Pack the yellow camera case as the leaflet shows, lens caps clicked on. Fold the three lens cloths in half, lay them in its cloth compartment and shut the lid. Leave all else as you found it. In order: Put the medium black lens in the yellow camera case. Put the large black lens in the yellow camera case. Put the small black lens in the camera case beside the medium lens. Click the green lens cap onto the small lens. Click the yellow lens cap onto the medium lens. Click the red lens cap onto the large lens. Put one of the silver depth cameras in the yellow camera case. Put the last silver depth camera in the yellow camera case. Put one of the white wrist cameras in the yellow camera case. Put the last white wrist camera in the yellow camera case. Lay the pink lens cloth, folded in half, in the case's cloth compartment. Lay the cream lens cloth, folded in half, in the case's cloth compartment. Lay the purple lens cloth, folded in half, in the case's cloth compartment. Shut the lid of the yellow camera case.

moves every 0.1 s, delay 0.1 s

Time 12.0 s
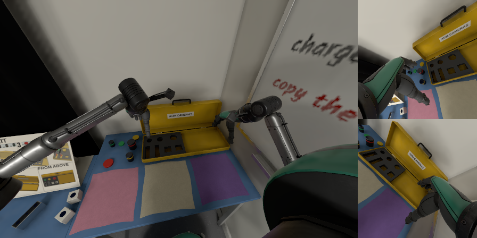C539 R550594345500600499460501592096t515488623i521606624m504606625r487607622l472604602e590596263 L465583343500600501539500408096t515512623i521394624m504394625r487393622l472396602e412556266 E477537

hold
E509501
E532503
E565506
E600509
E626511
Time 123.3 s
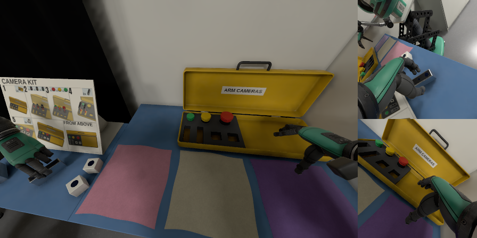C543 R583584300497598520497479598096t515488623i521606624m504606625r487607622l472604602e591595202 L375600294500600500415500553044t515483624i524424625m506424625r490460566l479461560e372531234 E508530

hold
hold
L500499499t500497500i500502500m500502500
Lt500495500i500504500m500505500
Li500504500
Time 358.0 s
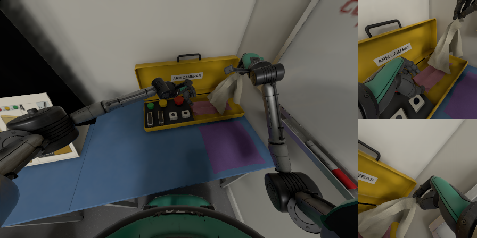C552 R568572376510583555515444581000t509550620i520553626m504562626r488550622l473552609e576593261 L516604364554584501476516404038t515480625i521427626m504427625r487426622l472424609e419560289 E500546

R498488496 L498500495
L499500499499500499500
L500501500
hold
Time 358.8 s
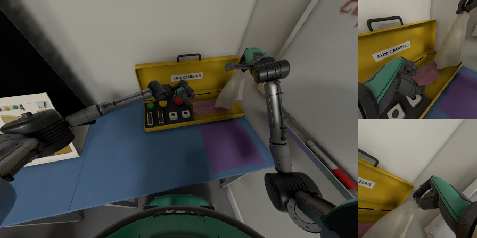C552 R568567375511581558515441579000t509550620i520553626m504562626r488550622l473552609e576593261 L516605362558581498477514404038t515480625i521427626m504427625r487426622l472424609e416562288 E500546

hold
hold
hold
hold
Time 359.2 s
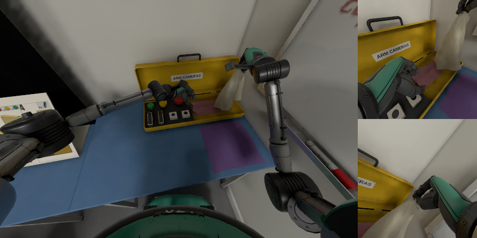C552 R568567375511581558515441579000t509550620i520553626m504562626r488550622l473552609e576593261 L516605362558581498477514404038t515480625i521427626m504427625r487426622l472424609e416562287 E500546

hold
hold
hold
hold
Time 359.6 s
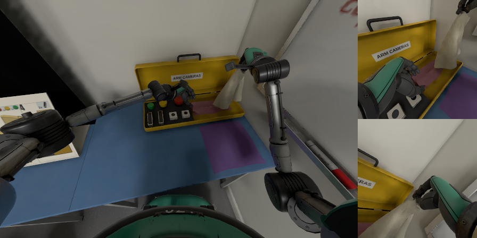C552 R568567375511581558515441579000t509550620i520553626m504562626r488550622l473552609e576593261 L516605362558581498477514404038t515480625i521427626m504427625r487426622l472424609e416562287 E500546

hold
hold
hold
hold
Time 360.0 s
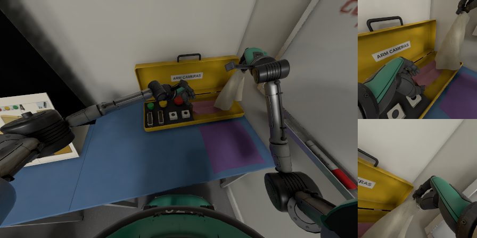C552 R568567375511581558515441579000t509550620i520553626m504562626r488550622l473552609e576593261 L516605362558581498477514404038t515480625i521427626m504427625r487426622l472424609e416562287 E500546

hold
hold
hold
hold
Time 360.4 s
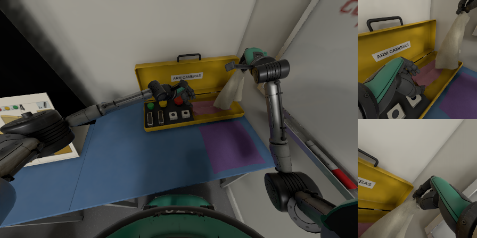C552 R568567375511581558515441579000t509550620i520553626m504562626r488550622l473552609e576593261 L516605362558581498477514404038t515480625i521427626m504427625r487426622l472424609e416562287 E500546

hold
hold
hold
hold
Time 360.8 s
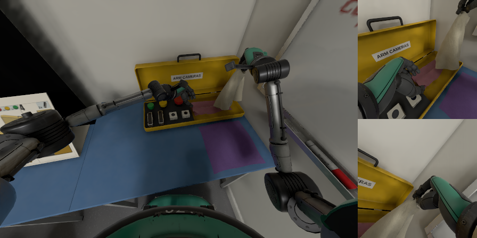C552 R568567375511581558515441579000t509550620i520553626m504562626r488550622l473552609e576593261 L516605362558581498477514404038t515480625i521427626m504427625r487426622l472424609e416562287 E500546

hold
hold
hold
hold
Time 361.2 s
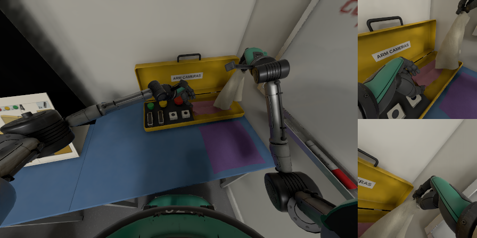C552 R568567375511581558515441579000t509550620i520553626m504562626r488550622l473552609e576593261 L516605362558581498477514404038t515480625i521427626m504427625r487426622l472424609e416562287 E500546

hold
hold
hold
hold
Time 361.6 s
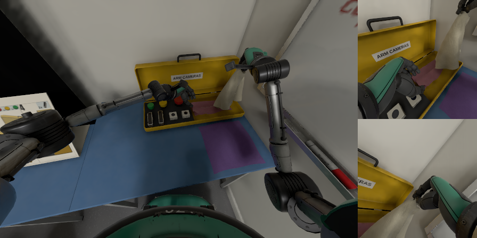C552 R568567375511581558515441579000t509550620i520553626m504562626r488550622l473552609e576593261 L516605362558581498477514404038t515480625i521427626m504427625r487426622l472424609e416562287 E500546

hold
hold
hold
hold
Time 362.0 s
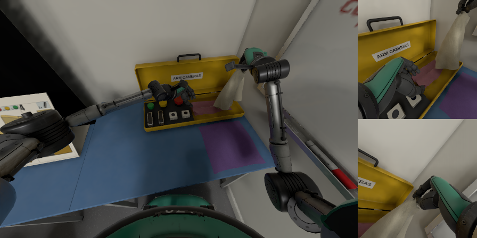C552 R568567375511581558515441579000t509550620i520553626m504562626r488550622l473552609e576593261 L516605362558581498477514404038t515480625i521427626m504427625r487426622l472424609e416562287 E500546

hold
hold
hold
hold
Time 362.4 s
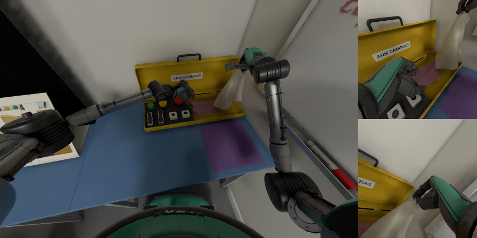C552 R568567375511581558515441579000t509550620i520553626m504562626r488550622l473552609e576593261 L516605362558581498477514404038t515480625i521427626m504427625r487426622l472424609e416562287 E500546

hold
R499494499 L486495490501500505500t500501500i500499500m500499500r500499500l500499500e485494495
R498488498501500500500 L472491481502499509500t500503500i500497500m500497500r500498500l500497500e472490490
R497484497 L464489476503498511500e467488486
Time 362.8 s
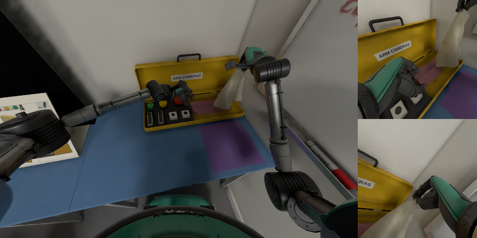C552 R567566374511581558515441579000t509550620i520553626m504562626r488550622l473552609e576593261 L512604360555584499476514404039t515480625i521426626m504426625r487425622l472424609e414561287 E500546

R497484497501500499500 L464490476503498512500
R498484498502500499500 L464490478503499512500
R498486498 L464492480503499512500t500502500i500499500m500498500r500498500l500498500
R497487497501500500500 L462495481503499511500t500504500i500496500m500496500r500496500l500496500
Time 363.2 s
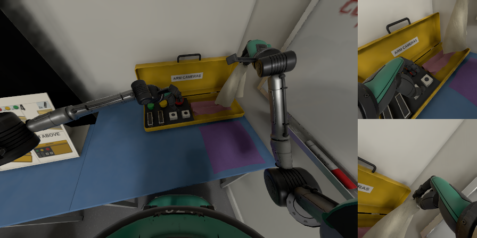C552 R566559374511579560514439578000t509550620i520553626m504562626r488550622l473552609e576591264 L495600349538592505477514404044t515483625i521424626m504424625r487424622l472421609e399555279 E500546

R495488496501500500500 L460497482503499509500
R493490494501501500500 L458499484503499509500
R492491493501501500500 L458500485502499509500
R491493493501501500500 L458501486502499509500e478484476
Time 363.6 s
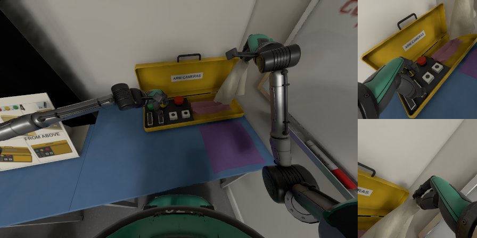C552 R564555372512579561515438577000t509550620i520553626m504562626r488550622l473552609e575591265 L479599343527596509477516404051t515486625i521420626m504420625r487420622l472418609e390552271 E500546

R490494492501501500500 L458502486503498509500
R489495492502502500500 L458502487503498509500
R489496491e498502499 L458503486503499510500
R489496491501501499500 L458502486503499509500
